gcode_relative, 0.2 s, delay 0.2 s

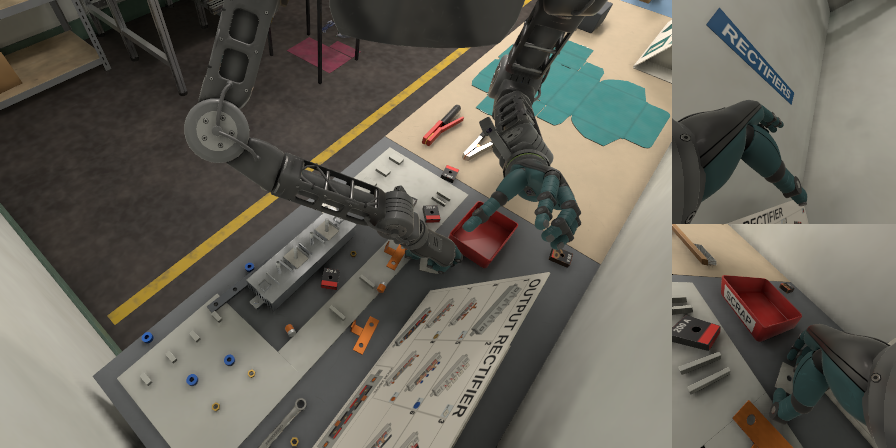R 281 94 -2, -11 2 -99, 15 99 0, 32, tips 15 14 108, 16 79 109, 6 44 72, -10 40 64. L 460 93 394, 77 -62 -15, -50 -44 -75, 96, tips 15 12 123, 21 -106 124, 4 -106 125, -13 -107 122. Base. Camera 773 -110 805, -58 -2 -81, -7 100 3

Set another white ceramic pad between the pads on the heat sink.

T1 G91 G1 X5.4 Y2.1 Z7.3 A0.0 B0.0 C0.0 S32.5
T1 M100 (middle) 0.0 0.0 1.9
T1 M100 (ring) 0.0 0.0 2.1
